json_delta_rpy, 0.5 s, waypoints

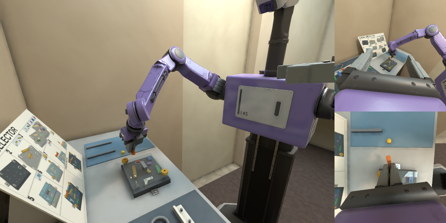R 565 -325 80, 0 -46 -89, -100 -1 0, 9. L 446 145 402, 39 -92 -9, -92 -39 -3, 94. Base. Camera 822 230 429, -61 -73 -31, -76 65 -2

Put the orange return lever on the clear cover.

{"right": {"position": {"x": 49.7, "y": 111.3, "z": -1.2}, "rotation": {"roll": 0.2, "pitch": -0.1, "yaw": -10.1}, "grip": 0.00}, "left": {"position": {"x": -0.1, "y": 0.1, "z": 0.0}, "rotation": {"roll": -0.1, "pitch": 0.0, "yaw": -0.1}}, "base": {"forward": 0.1, "left": 0.0, "turn_left": 0.0}}
